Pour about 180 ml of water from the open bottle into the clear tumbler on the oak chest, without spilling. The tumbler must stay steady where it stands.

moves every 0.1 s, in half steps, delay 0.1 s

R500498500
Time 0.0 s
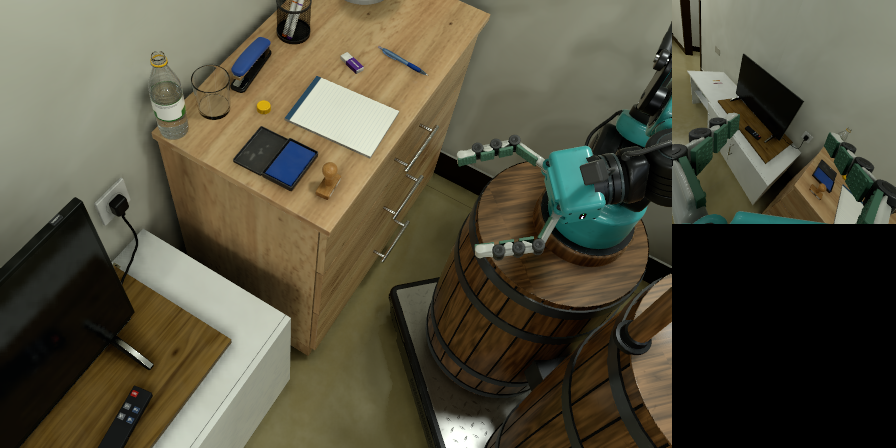C558 R550674366404528492487481597116

R495502504500502500500
R488506511501504498500
R474514526499508497500
R459524540499514494500
R446532553497518493500
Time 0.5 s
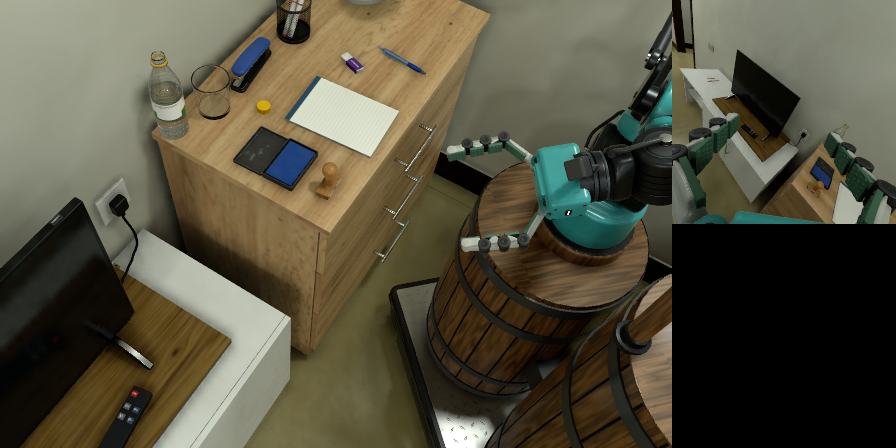C558 R545677371405530497491481598116

R435538563497520493500
R429542569498522492500
R429542573497524493500
R429542573497524493500
R430542571497522493500
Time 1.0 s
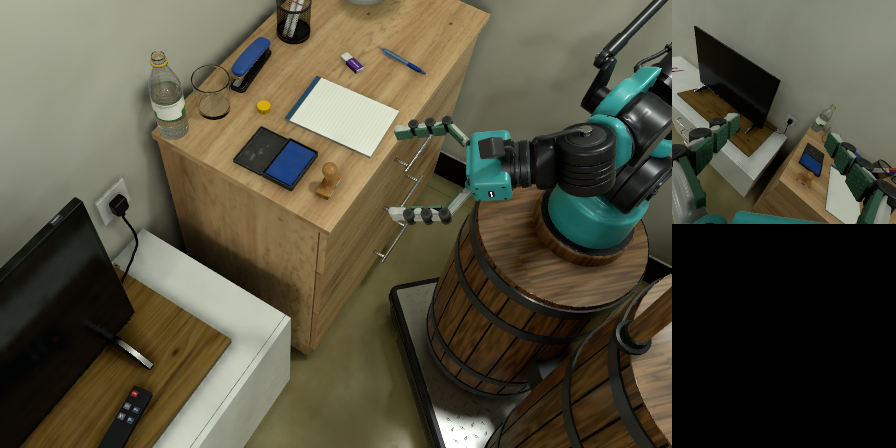C558 R527688389408536514509484598116

R428542570496520495500
R428544570496520495500
R428544570496520495500
R428542570495520497496
R430542571495518497500
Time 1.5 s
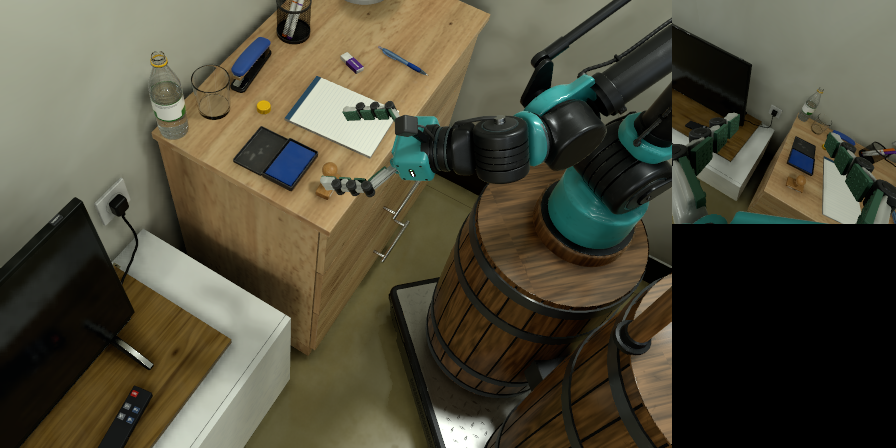C558 R506700409413540529526488596116

R429542569497516498493
R429542569497516498500
R428542570495516497496
R427542569496514500500
R428542567496514500496
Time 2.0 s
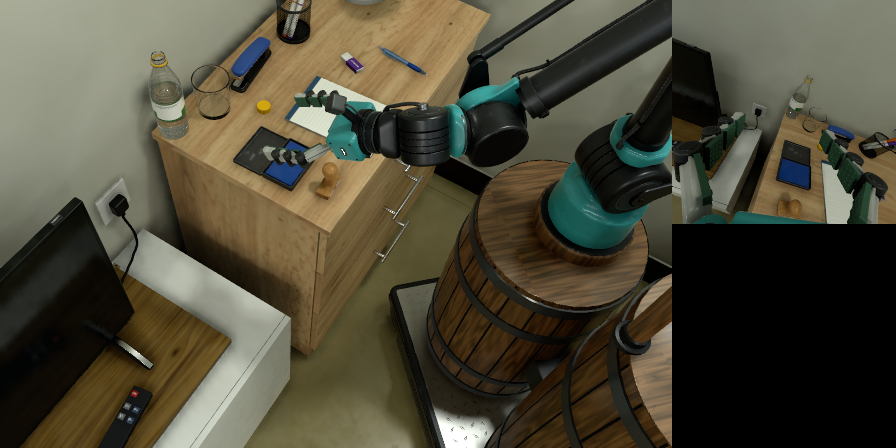C558 R486713429419544539540491591105

R428542567496512500500
R428542567496510500496
R428542567496510500500
R429544566496510500497
R427544565496508500500
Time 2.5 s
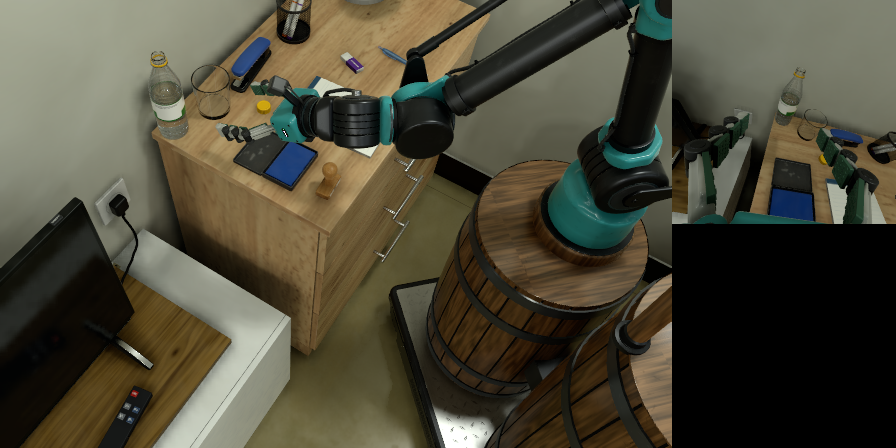C558 R466725447424546546549495587096

R425544564494508501500
R430540560496506502500
R437536552497504501500
R452528538497504501500
R469518523
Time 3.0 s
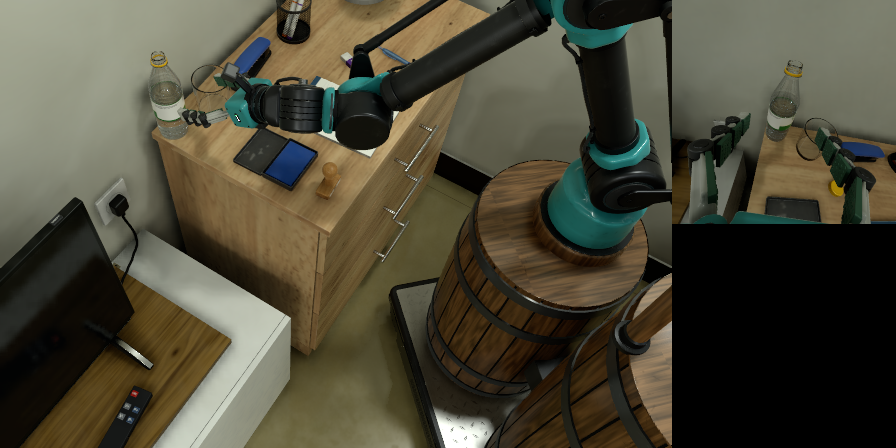C558 R446737464426547548554499584094

R486508510
R496500502
hold
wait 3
R503496499
R504494498
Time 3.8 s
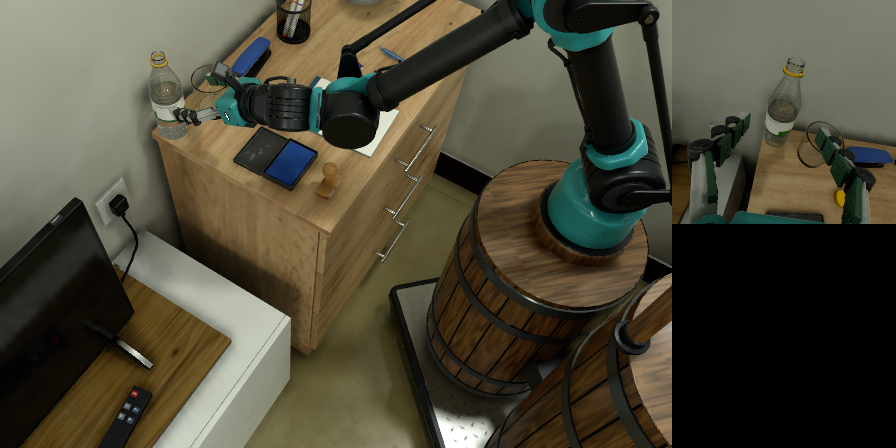C558 R443739466426547548555499584094

hold
R503494499
hold
hold
R495502504
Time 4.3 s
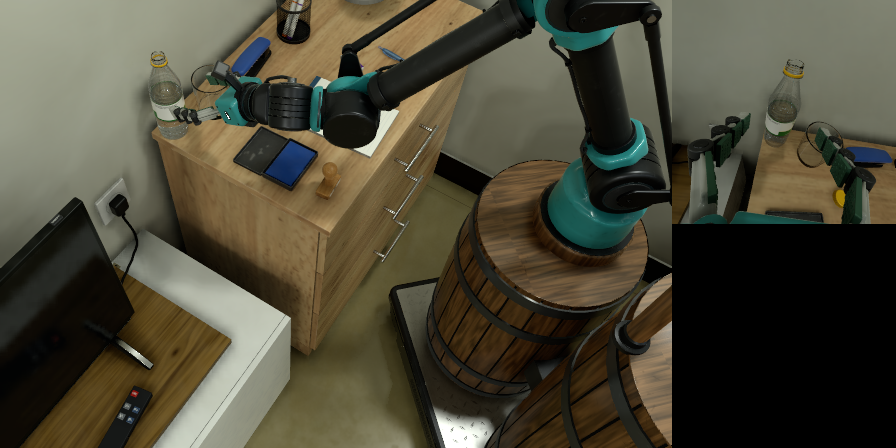C558 R443739466426547548555499584094

R485508509499500502490
R470516516
R460522524500500500500
R453526529
R450528532
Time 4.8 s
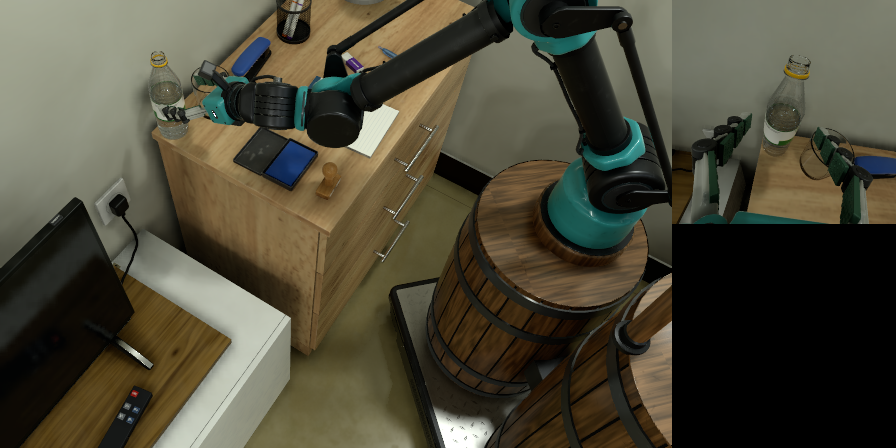C558 R435744470426547548555500584087

R455526528
R466520523500500500460
R476512518500500500460
R485508512500500500460
R492502505500500500460
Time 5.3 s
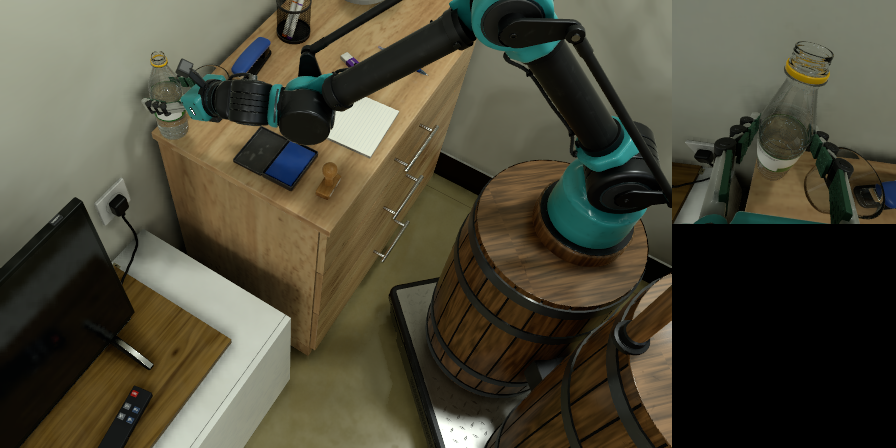C558 R425750477426547548555500584062

R497500501500500500490
R500500500499500502490
R500500500499500502490
R500500500500500500490
hold
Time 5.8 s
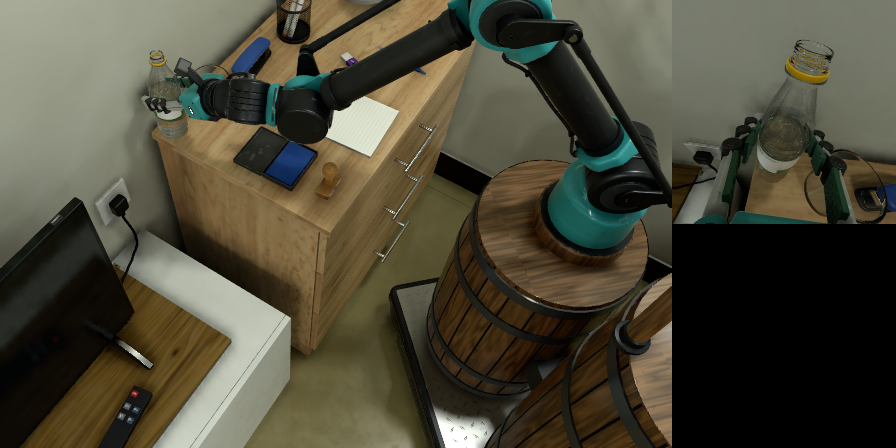C558 R424750477426547548555500584058

hold
hold
R500494500
R500486500
R504470498499500502500
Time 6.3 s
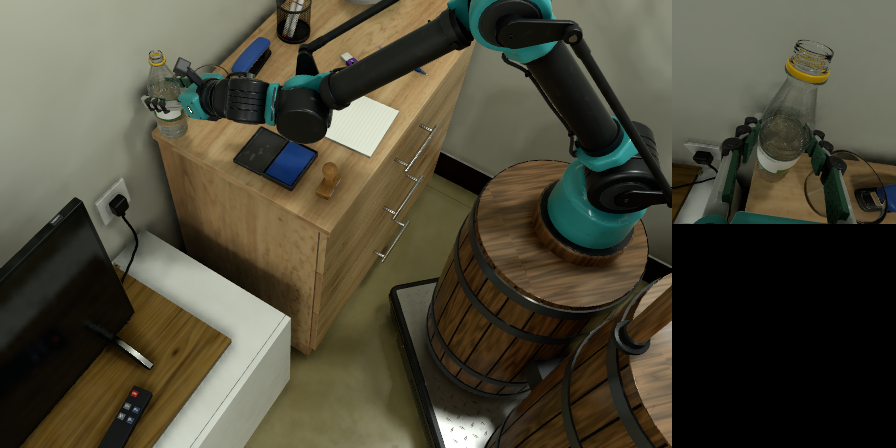C558 R424750478427548548555500584058

R509458494495500504500
R515458488487500506500
R517466485476502508500
R517478485468504508500
R516488486467504510500
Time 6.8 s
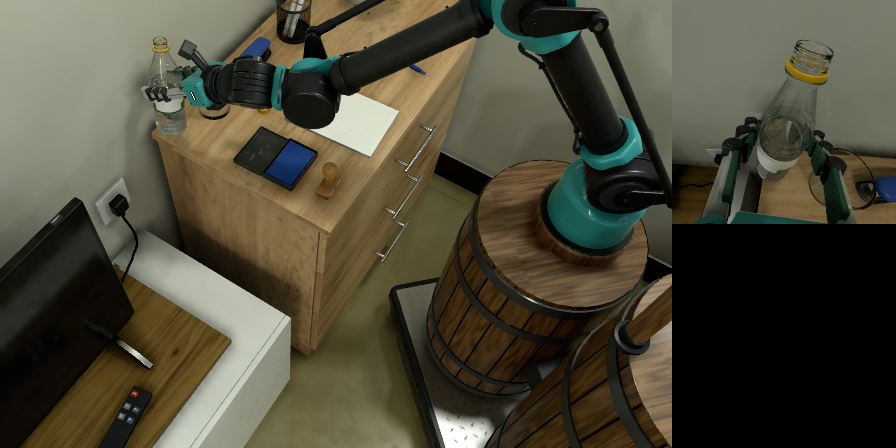C558 R427742475425551542556514582058

R516494486467504510500
R518498488466502509500
R518500488466502509500
R516502486466502509500
R514504485466502509500
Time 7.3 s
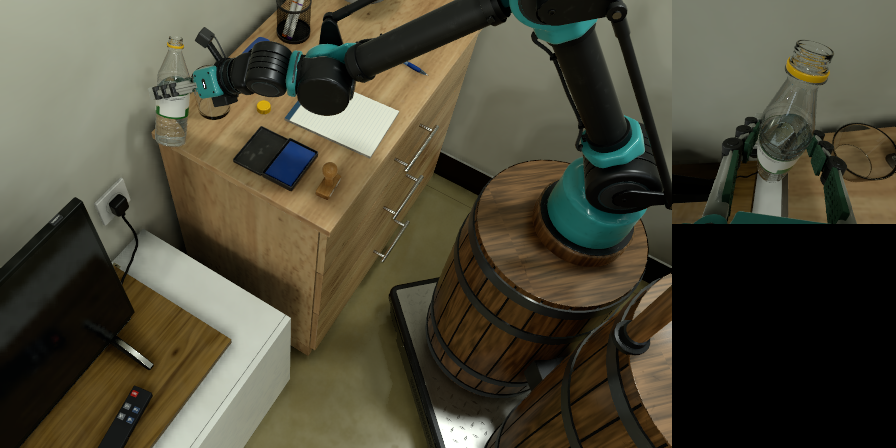C558 R431742471421555527556544570058

R515504488466502509500
R515506488466502509500
R515506488466502509500
R514506490466502509500
R512506489467502507500
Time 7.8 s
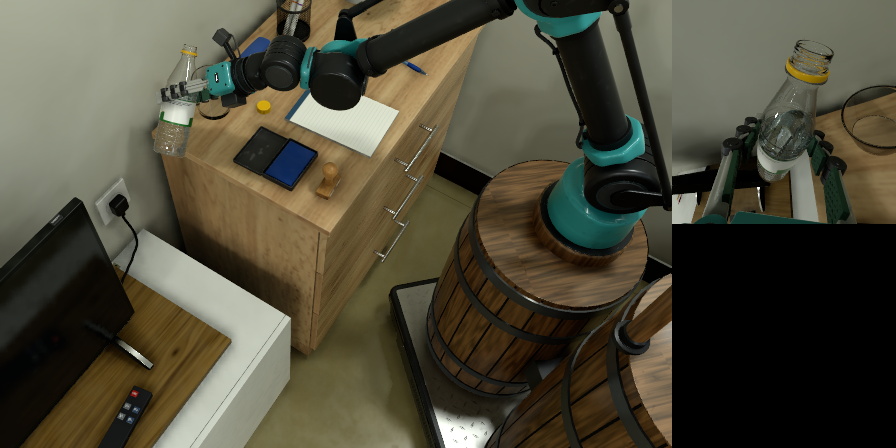C558 R434745468417555511552569550058

R511506490470500506500
R510506492471500508500
R510506492471500508500
R510506492474500507500
R509506494478500505500
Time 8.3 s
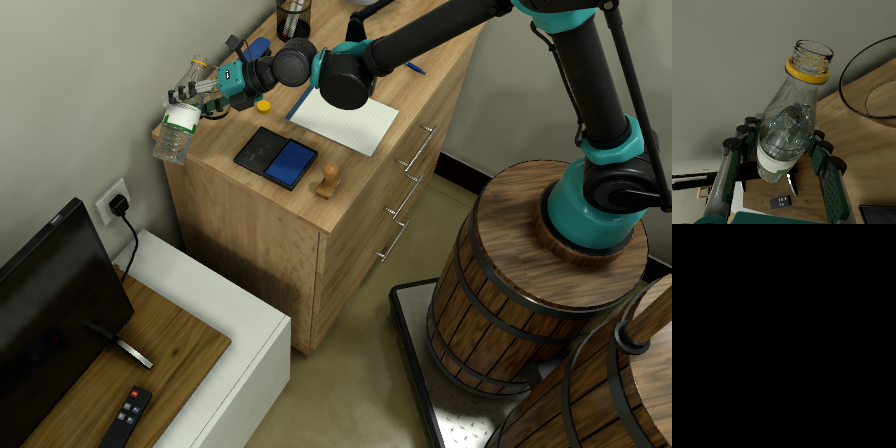C558 R436748466413550496547584528058

R506506494482500505500
R505504496485500505500
R504502498491500503500
hold
R503496499497500501500
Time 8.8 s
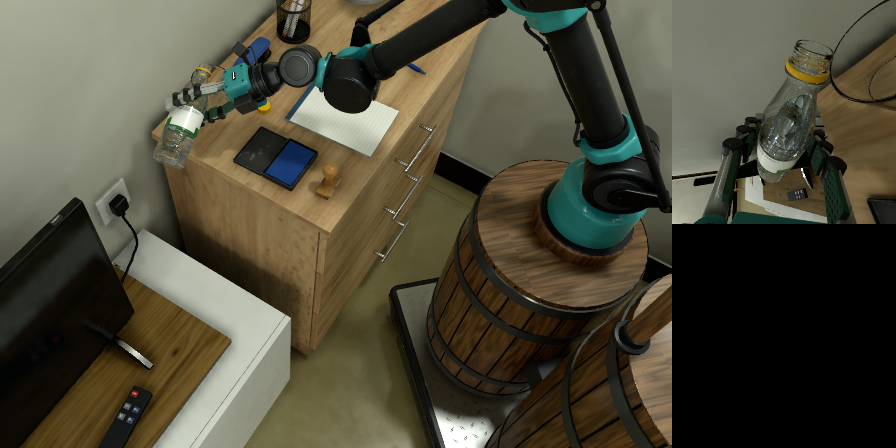C558 R437750465412546490544588517058

hold
hold
R503496499497500501500
R501494498494500501500
R501494498491500503500
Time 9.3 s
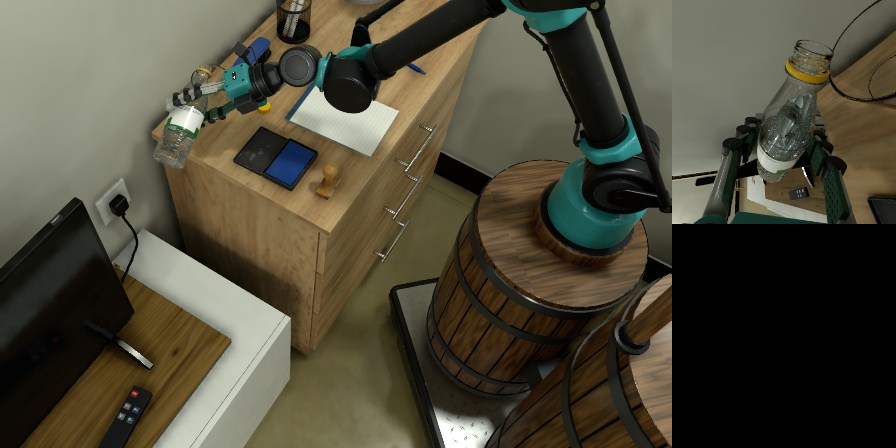C558 R437750465412545489544589515058

R502492497485500505500
R504492498484500506500
R503490499485500505500
R501490498485500505500
R502490497488500504500
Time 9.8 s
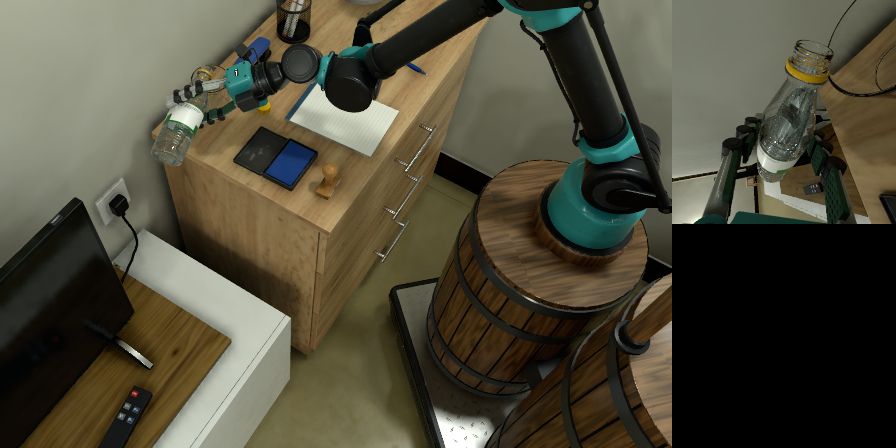C558 R437749465410540484540591503058

R503490499491500503500
R503490499492500502500
R503492499493500503500
R503492499495500504500
R503492499496500502500
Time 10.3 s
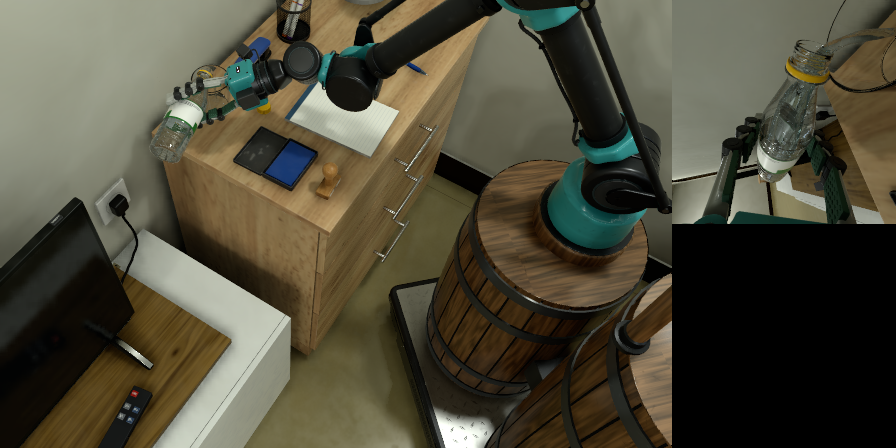C558 R437748464409536481538593496058

hold
R501494498497500501500
hold
R502494501497500501500
R503494499497500501500
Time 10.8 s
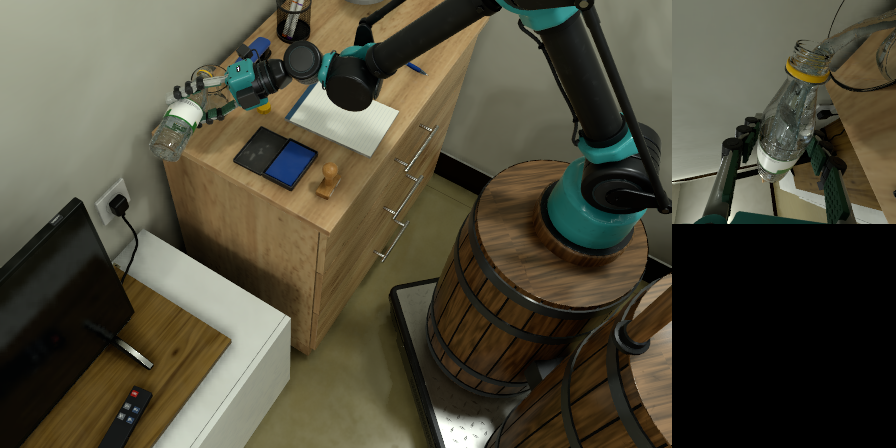C558 R437748464409536480537593494058

R503494499497500501500
R503494499496500502500
R503492499
hold
R503494499497500501500
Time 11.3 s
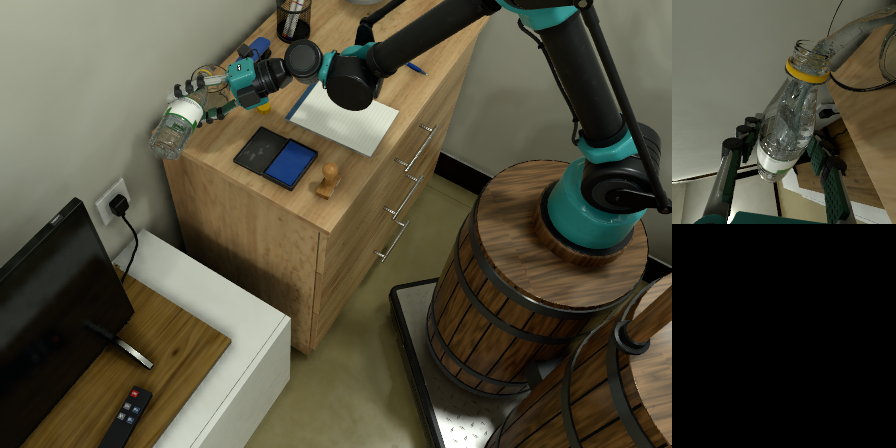C558 R437747464408534479537593492058

hold
R503494499
R501494498497500501500
R501494498
R502494501497500501500
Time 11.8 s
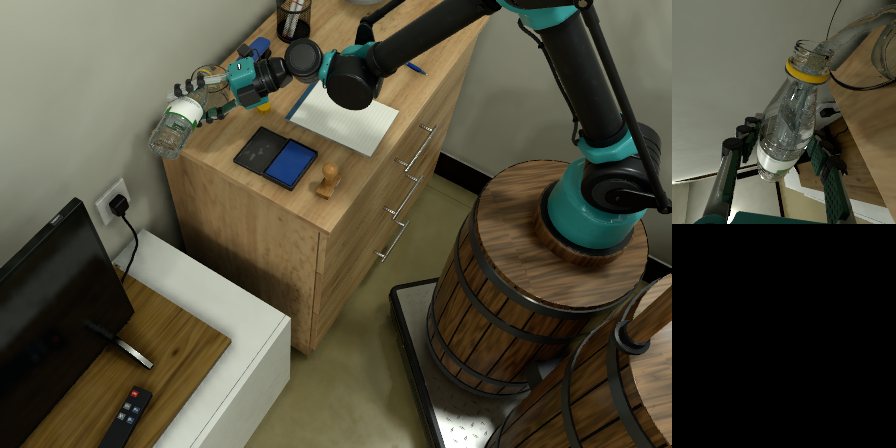C558 R437747464408534478536593490058

R503492499
R503492499498500503500
R503494499496500502500
R502494501
hold
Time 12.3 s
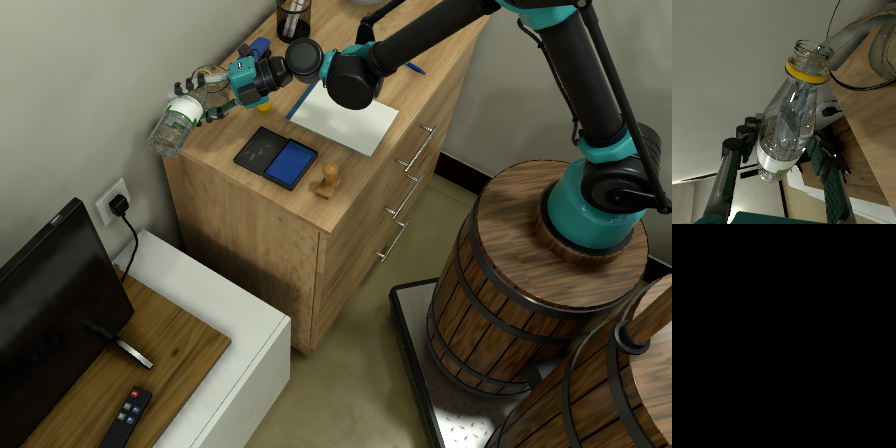C558 R437746465408532478536593488058

R503492499497500501500
R503492499496500502500
hold
R503494499497500501500
R503494499497500501500
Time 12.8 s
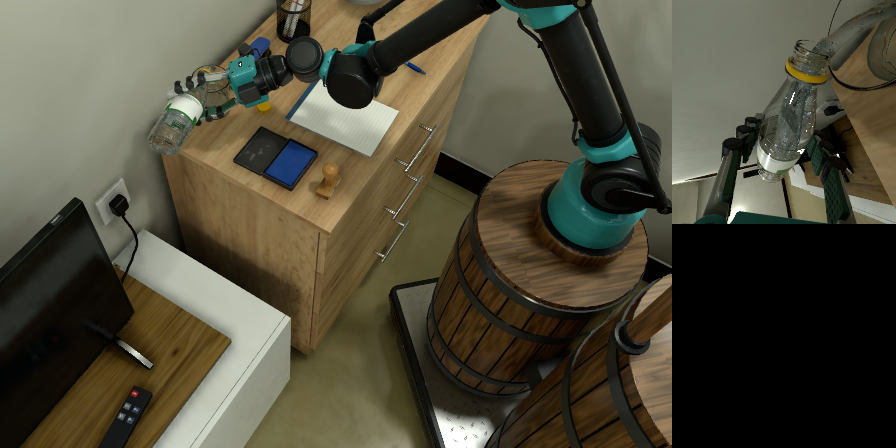C558 R437745465408531477535593486058

R503494499
R501494498499500502500
hold
hold
hold
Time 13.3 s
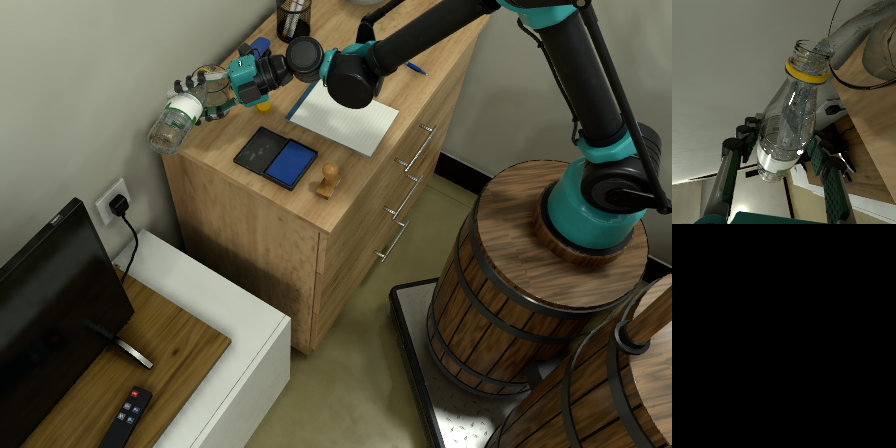C558 R437745465408531477534593485058

hold
hold
hold
R503498499
R503500499504500498500
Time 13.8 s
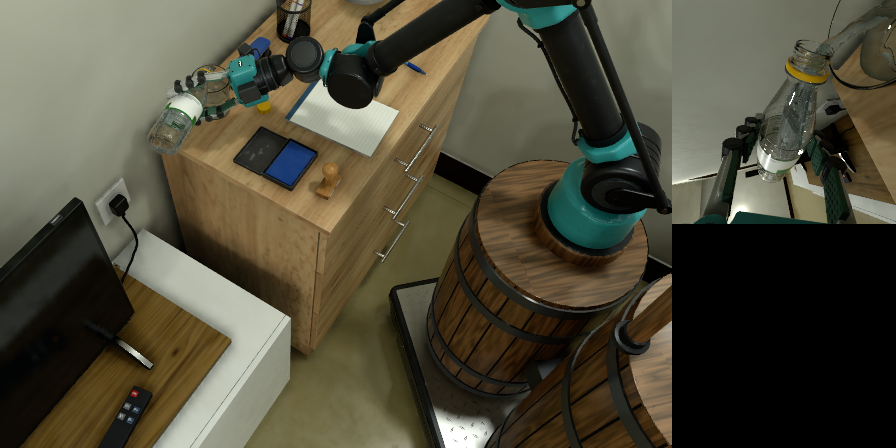C558 R437745465408530477534593485058

R503504499509500497500
R501506498514500497500
R502508497517500496500
R502508497518500495500
R503506499518500495500
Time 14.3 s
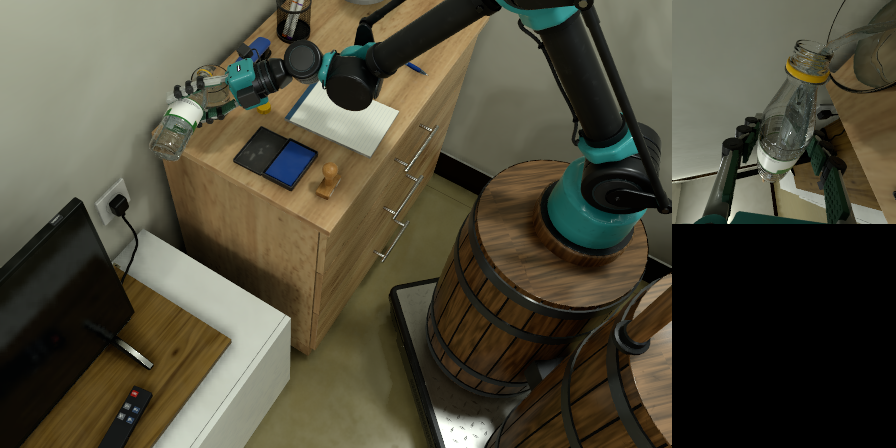C558 R437748464409536480537593496058

R503504499515500495500
R503502499509500497500
R503500499507500497500
hold
hold
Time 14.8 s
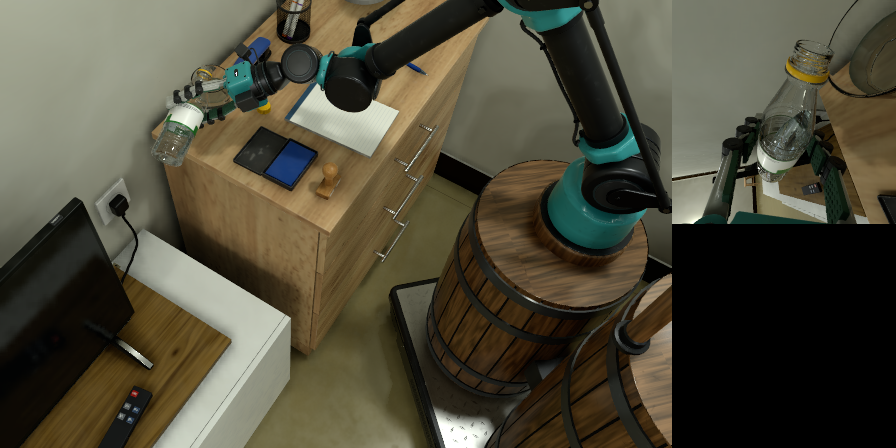C558 R437750465410541485541591506058

hold
hold
hold
R500492500503500499500
R499490502508500498500
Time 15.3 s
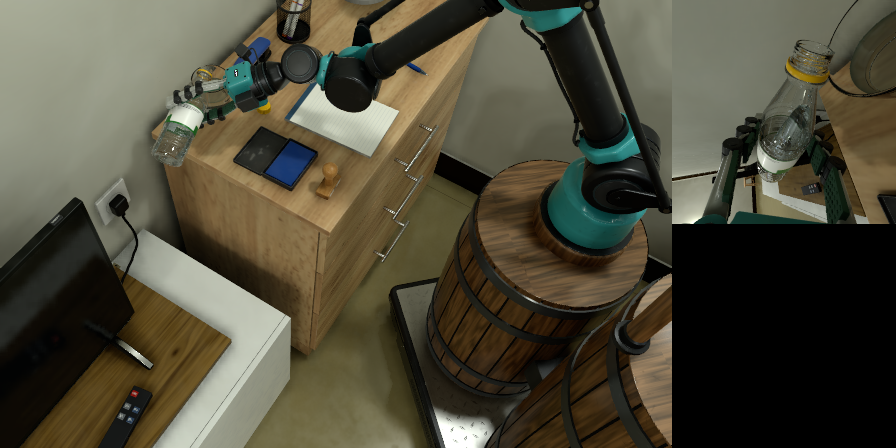C558 R437750465410542485541591506058

R498486503518500495500
R497482505526500493500
R496482507532500492500
R493484510536500492500
R492484509536500492500
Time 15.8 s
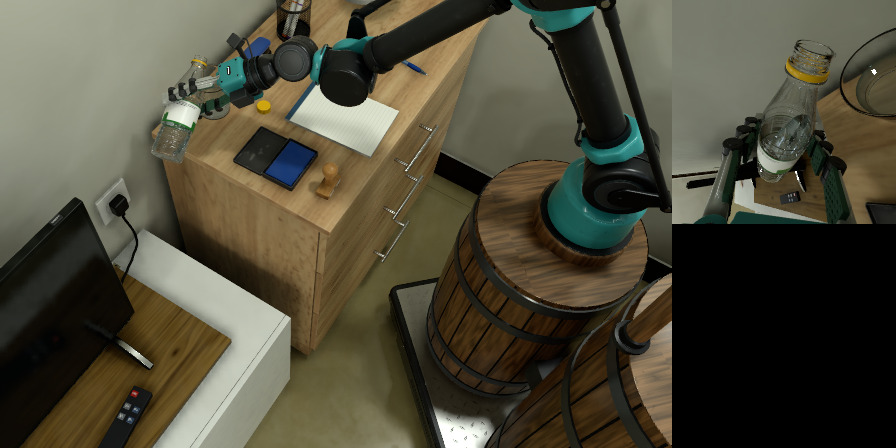C558 R436747466413550495547584527058

R492484509536500492500
R492484509536500492500
R492486509536498492500
R491486511536498492500
R491486511536498492500
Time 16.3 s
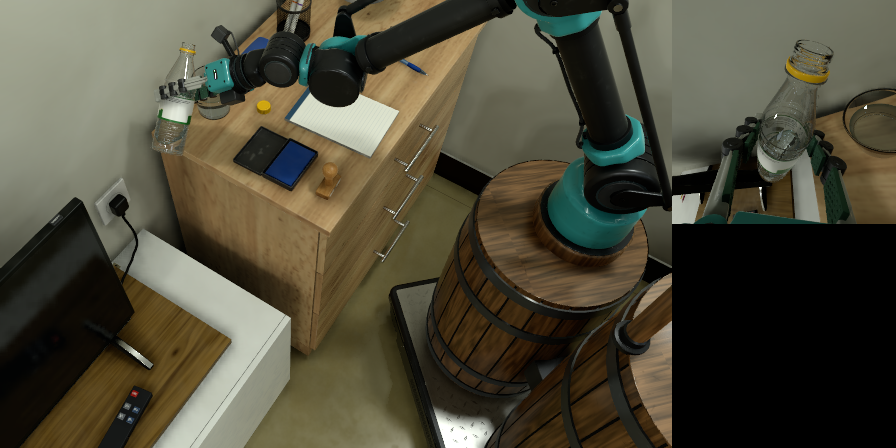C558 R433744469418555513552565555058

R492488509536498492500
R491488511534498491500
R491490511534498491500
R491492511537498491500
R488494511537498491500
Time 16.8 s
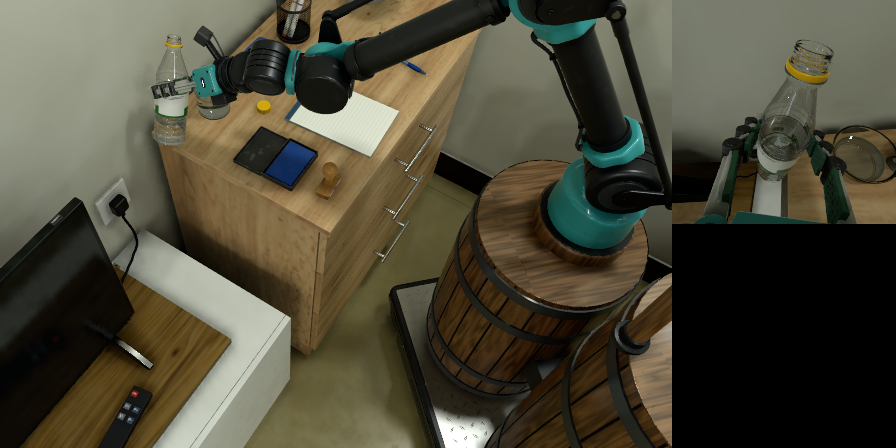C558 R429742473422555530555538574058

R488496511536498492500
R487502513534496491500
R487508513534496491500
R490522512527498491500
R492532509518500495500
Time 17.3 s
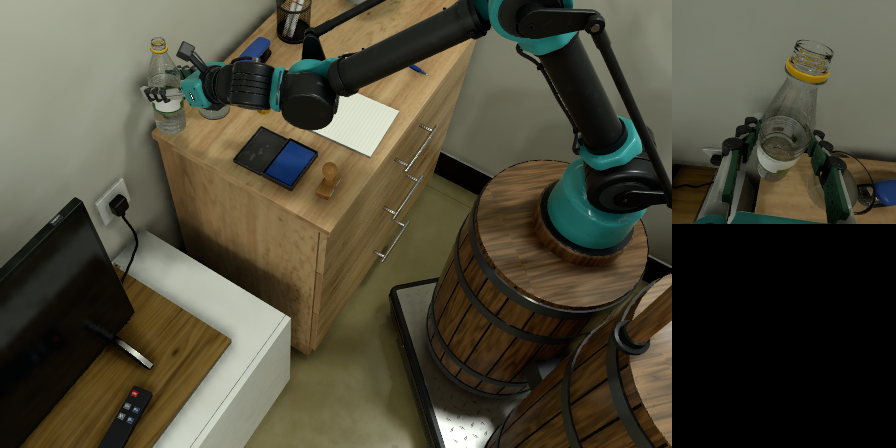C558 R425743476425548546555506584058

R495530504508500498500
R500522500503500499500
R503512499
R503506499
hold
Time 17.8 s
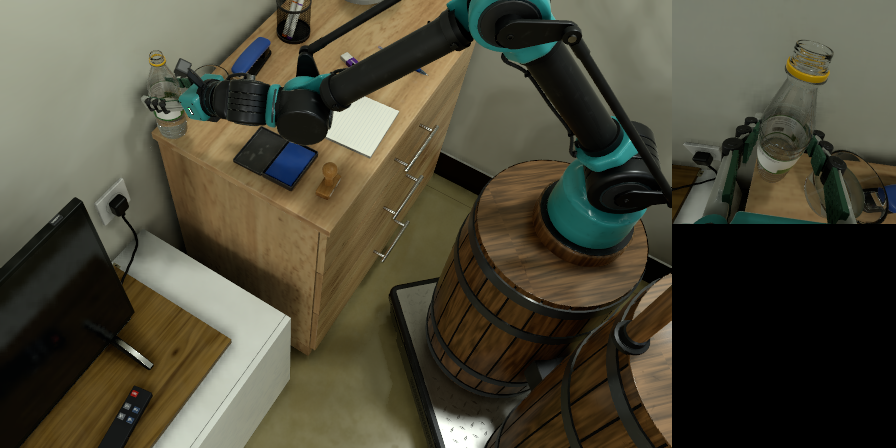C558 R424750477426547549555500584058

R500502500
hold
hold
hold
R500502500498500499526
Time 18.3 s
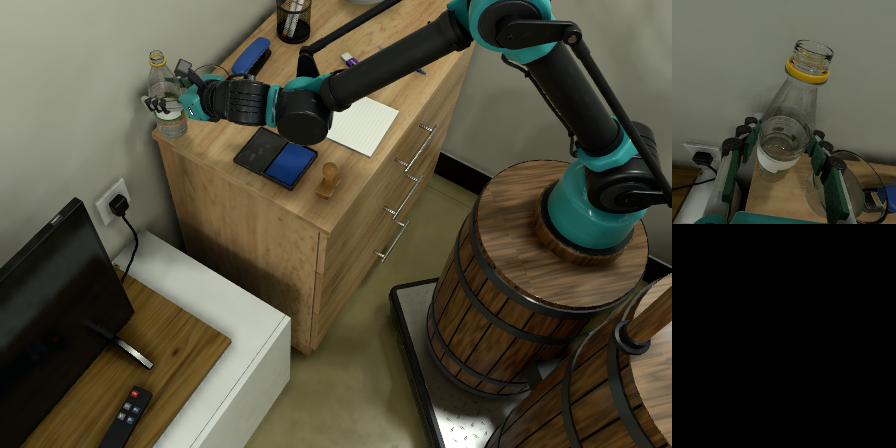C558 R424750477426546549555500584058

hold
hold
R500502500500500500500
hold
hold
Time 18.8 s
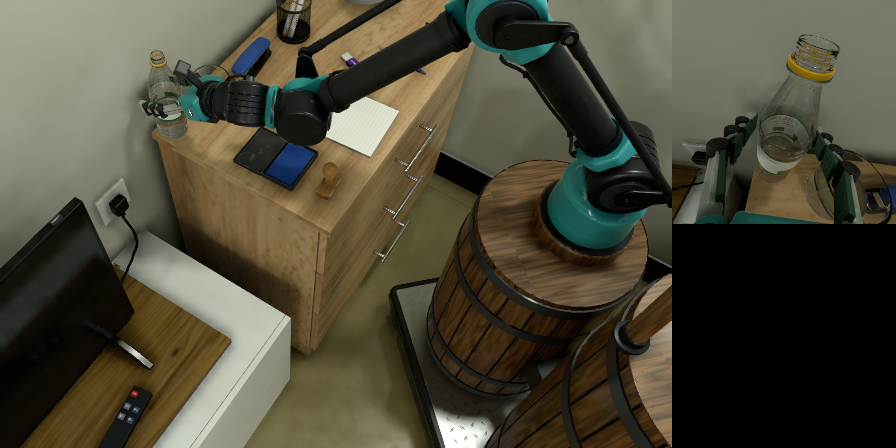C558 R424751477426547549555499584083

hold
R507494497
R512490493
R523482486
R536474478
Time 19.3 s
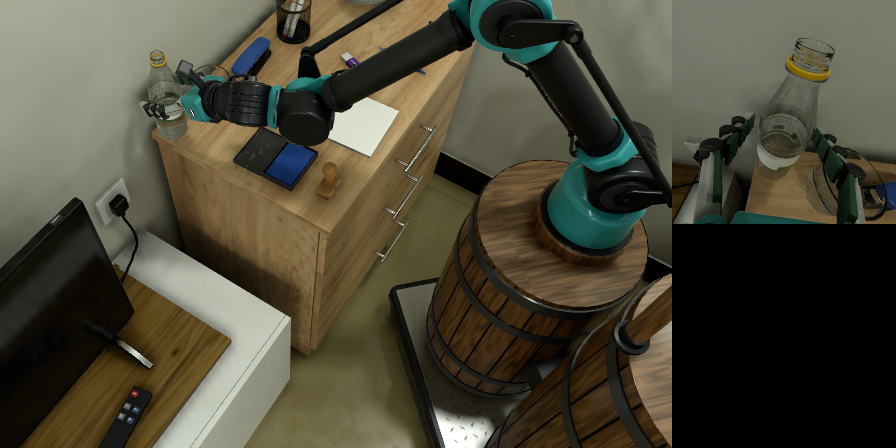C558 R426750476426547549555500584084

R546466470
R554458464
R558450462
R558448462
R552450467
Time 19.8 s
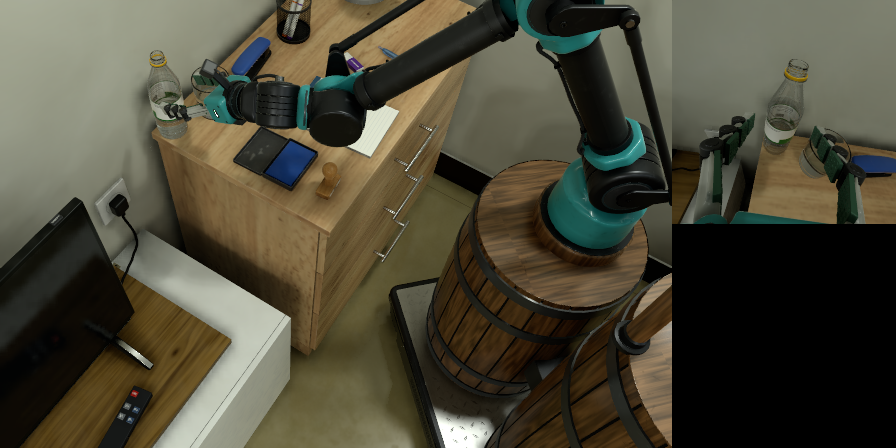C558 R439740468426547549555500584084

R542456472
R531466482
R520478487
R510486492
hold
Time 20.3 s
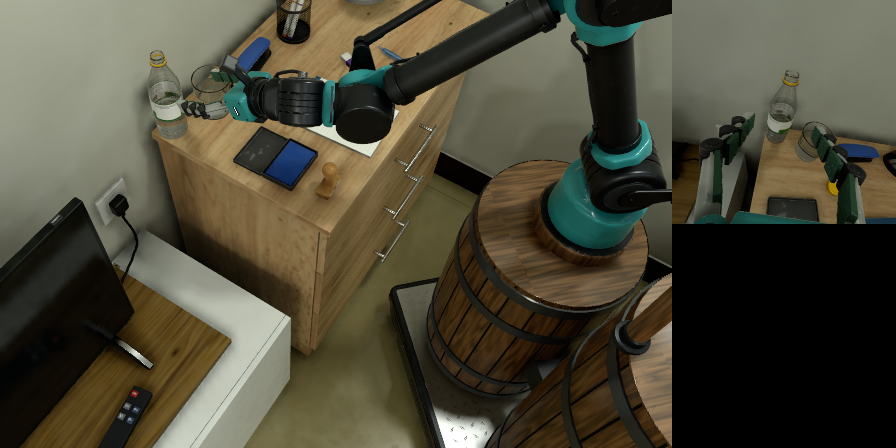C558 R448731462426547549555500584084

R503496499
hold
hold
hold
hold
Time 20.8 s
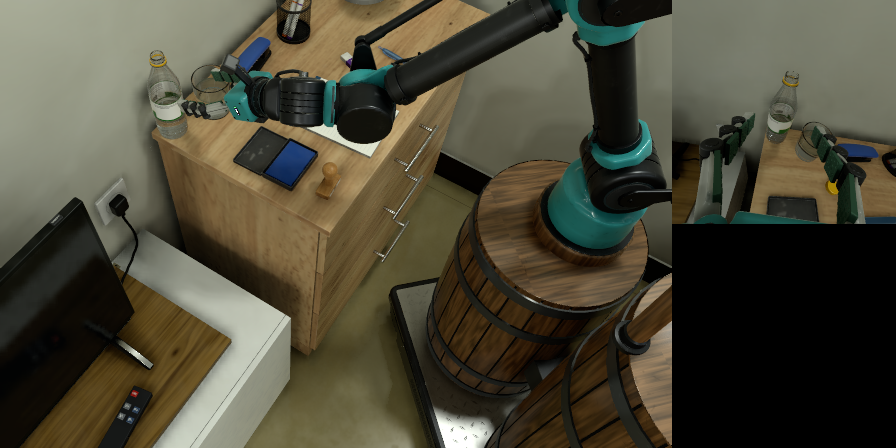C558 R448731462426547549555500584084

hold
hold
hold
hold
hold
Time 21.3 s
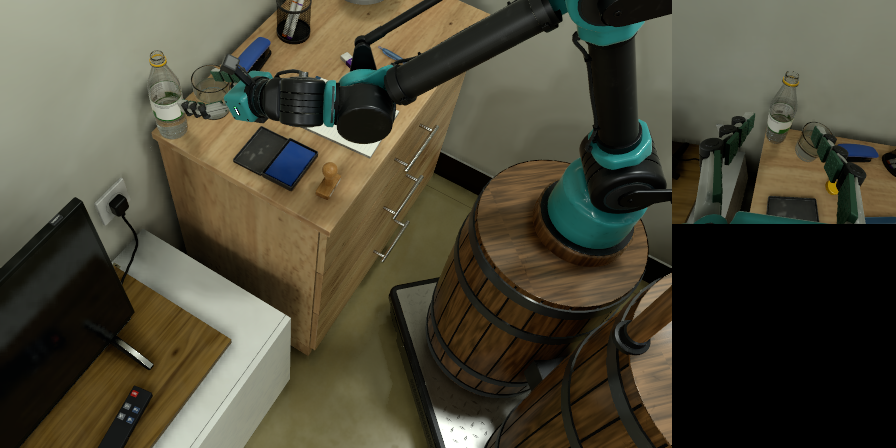C558 R448731462426547549555500584084

hold
hold
hold
hold
hold
